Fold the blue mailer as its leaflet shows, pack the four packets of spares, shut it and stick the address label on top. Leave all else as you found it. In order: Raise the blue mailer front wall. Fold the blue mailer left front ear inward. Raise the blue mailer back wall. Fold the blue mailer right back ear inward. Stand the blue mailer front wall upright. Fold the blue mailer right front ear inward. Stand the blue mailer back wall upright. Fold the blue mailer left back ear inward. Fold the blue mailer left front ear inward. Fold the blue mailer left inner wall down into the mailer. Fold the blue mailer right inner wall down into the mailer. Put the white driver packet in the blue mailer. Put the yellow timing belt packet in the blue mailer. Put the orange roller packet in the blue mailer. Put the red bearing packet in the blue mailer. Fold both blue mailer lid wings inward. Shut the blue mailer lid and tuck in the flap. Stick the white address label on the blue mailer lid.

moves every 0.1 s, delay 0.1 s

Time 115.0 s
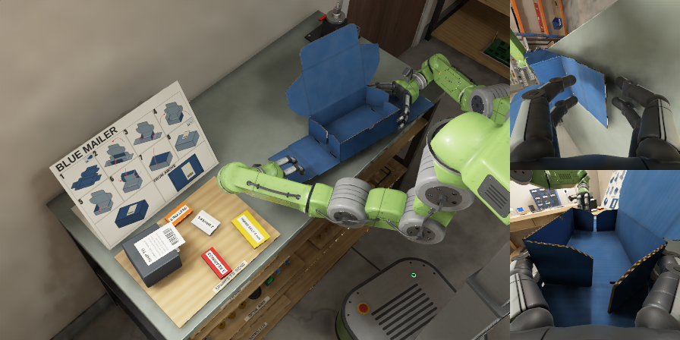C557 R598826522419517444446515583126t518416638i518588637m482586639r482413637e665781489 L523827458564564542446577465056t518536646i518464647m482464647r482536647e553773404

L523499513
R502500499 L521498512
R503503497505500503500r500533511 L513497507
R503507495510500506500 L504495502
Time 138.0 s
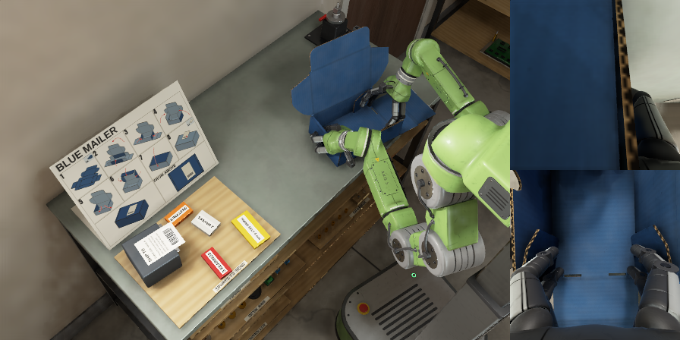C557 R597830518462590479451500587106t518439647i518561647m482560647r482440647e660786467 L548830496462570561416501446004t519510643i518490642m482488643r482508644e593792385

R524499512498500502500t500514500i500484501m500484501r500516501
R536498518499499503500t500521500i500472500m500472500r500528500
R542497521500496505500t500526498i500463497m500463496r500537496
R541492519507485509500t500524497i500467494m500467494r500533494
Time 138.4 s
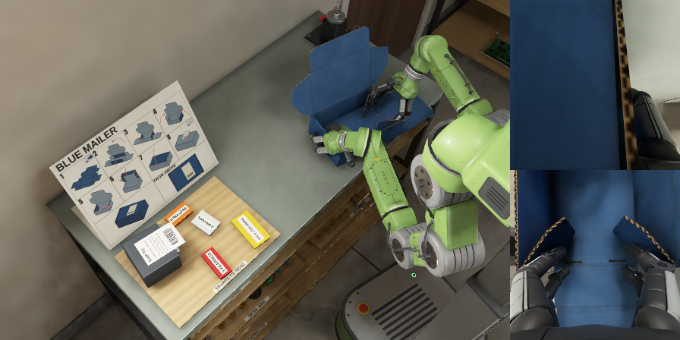C557 R605829522459589478451499587077t518453647i518546648m482546648r482454648e663785468 L548830496461570560416501446004t519510643i518490642m482488643r482508644e593792385

R535486515515474513500t500492500i500512500m500513500r500487500
R529483511520466515500t500483501i500524501
R526482509522463516500t500499501i500509502m500509502r500491502
R524482508522463517500t500505500i500500499m500500499r500500499e510503507 Le501501496
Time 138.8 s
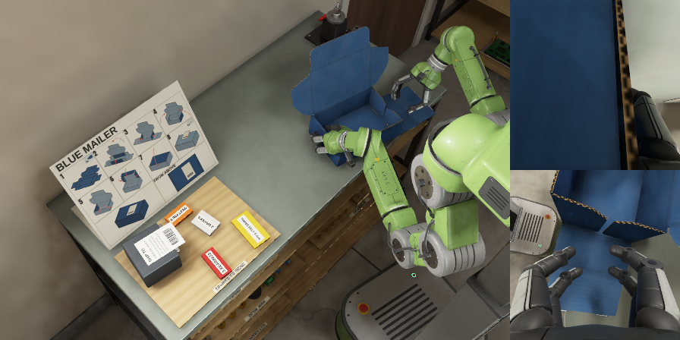C557 R620824529452585478428475565060t518459647i518536647m482536647r482464647e669785469 L548830496462570561416501446004t519510643i518490642m482488643r482508644e593792385

R524482508522463517500t500501499i500497499m500498499r500502499e510499508
R525483509522463517500t500495500i500504500m500505500r500495500e510490511 Le501503496
R525483509522463517500t500499500i500502500m500502500r500498500e510480513 Le501505496
R527493507518466517500 Li500516492m500523487
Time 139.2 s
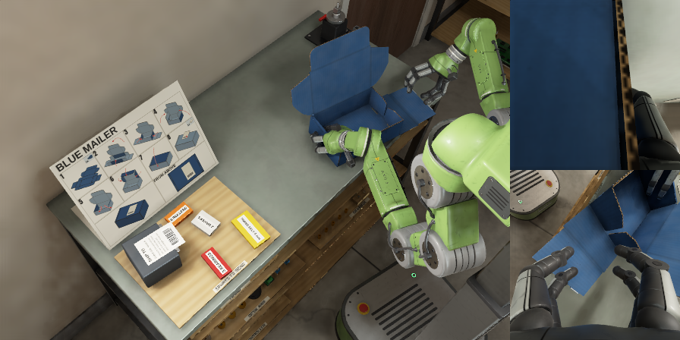C557 R630816533443579477418443508060t518461646i518537646m482538646r482463646e673784472 L548830496462570561416501446004t519510643i518490642m482488643r482508644e593792385

R529503504513471517500i500497500m500497500r500503500
R529520500504481515500t500502500i500496500m500496500r500504500
R526530497497491511500t500507499i500489499m500490499r500510499
R516523496495497506500t500502500i500497500m500497500r500503500
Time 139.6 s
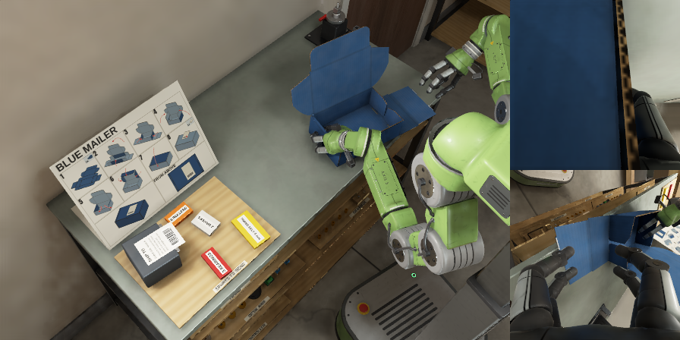C557 R641817534436569467439428467058t518463647i518537647m482537646r482463646e678778479 L548830496462570561416501446004t518510643i518490642m482488643r482508644e593793385

Ri500502500m500502500r500498500
R500500499
Rt500498500 L500506498
Rm500501500 L500506499501500501500
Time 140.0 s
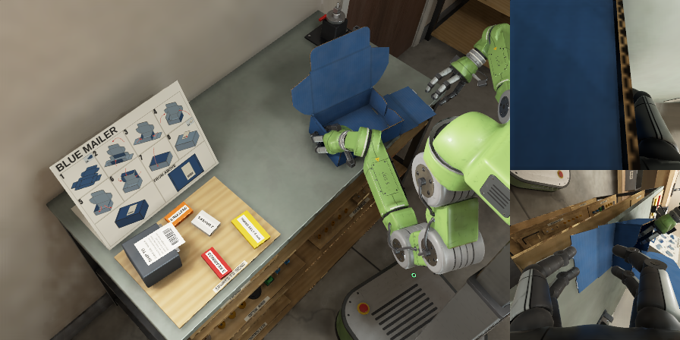C557 R646823533433564462445423468053t518465647i518534646m482535646r482465646e680778481 L548830496462570561416501446004t519510643i518490642m482488643r482508644e593793385

R500503499 L499503500497500499500
R500506499 L498499502493500496500
R499507499 L497496504490500494500
R499506498 L497493505489500494500
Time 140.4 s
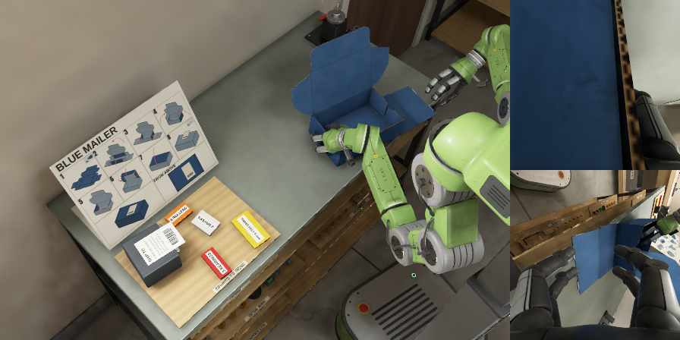C557 R646825533433564462444423468056t518464647i518536646m482536646r482464646e680779481 L548830497464574557416500446004t518509643i518489642m482488643r482508643e592792388

R499505498 L498492505489500494500
R498505496 L498493504490500494500
R490502492 L498495502493500496500
R482501488
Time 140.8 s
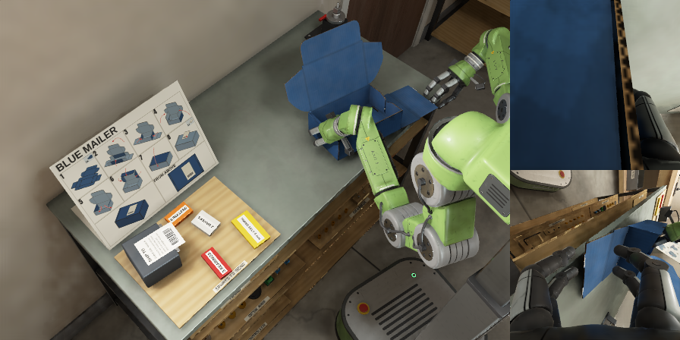C557 R645827533433564462444423468056t518464647i518536646m482536646r482464646e680781480 L547827499470584545416499446004t519509643i518489642m482488643r482507643e589789398

R479499486 L500498498t500491496i500509496m500516493r500483492
R480498487 L500499497501500500500t500492497i500508497m500514494r500485493
R488497491 L502503496507500503500
R496496496 L503507494512500507500t500492496
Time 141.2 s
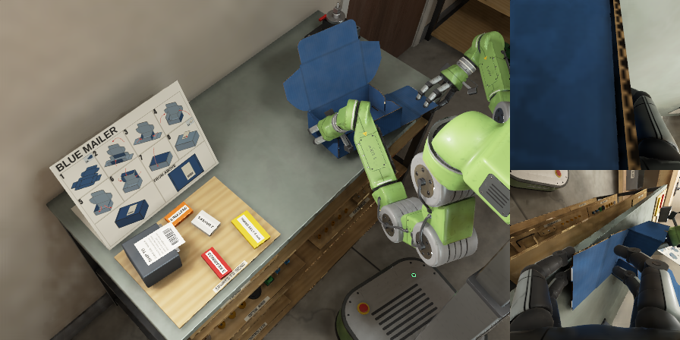C557 R637827528433564462444423468056t518464647i518536646m482536646r482464646e677784475 L547827499471586543416499446005t519509644i518489643m482488643r482508644e588788400

R500494499 L504508492515500509500t500491495i500511495m500517492r500483491
R501494499 L504509492515500509500t500488493i500514493m500520490r500480489
R501495499 L503512494511500506500t500487492i500517491m500523488r500477487
R499493500 L501515497t500486492i500519490m500524487r500475486
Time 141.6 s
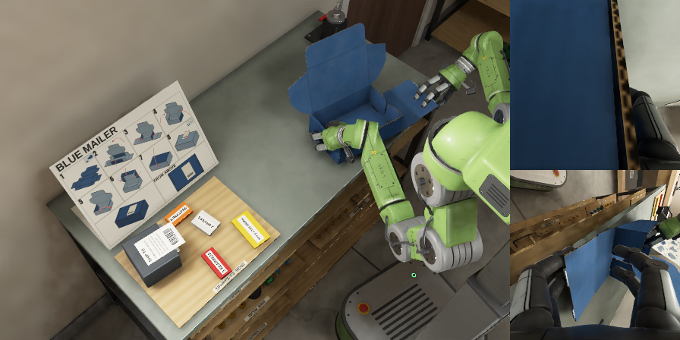C557 R636826528433564462444423468056t518464647i518536646m482536646r482464646e677783474 L548830497463573558416500446004t519509643i518488643m482488643r482508644e592792387

R493481502500502503500 L501515498t500487493m500523488
R486467503500504507500t500501500 Lt500486493m500522489
R478459501499505508500 Li500518491
R471457497498504507500t501501500
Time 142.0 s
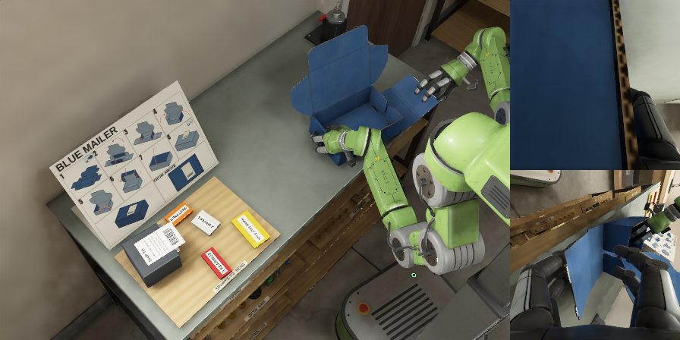C557 R634818528429561464447421470056t518463647i518536646m482536646r482463646e677781474 L549830497462570560416501446004t518509643i518489642m482488643r482508644e593793385

R464460493498502506500r500501500
R460465489498501506500
R458475483498501505500t500502500
R458483479498500504500 L500513498
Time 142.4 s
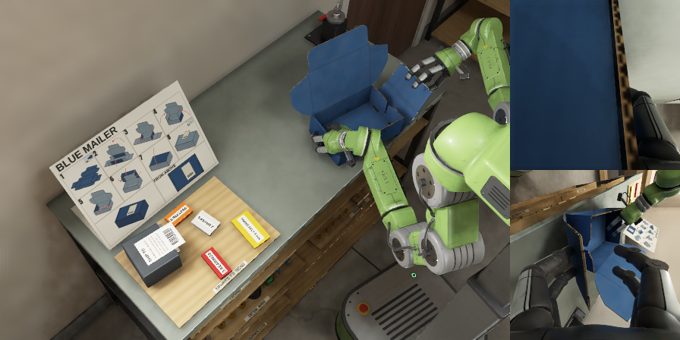C557 R620801525423554466453416473057t519463647i518536646m482536646r482464646e674778471 L549830497462570560416501446004t518509643i518489642m482488643r482508644e593793385

R463488480 L500509498
R475491487499500502500t499502500 L500504498
R505498503 L500504498
R535504520 L500504498
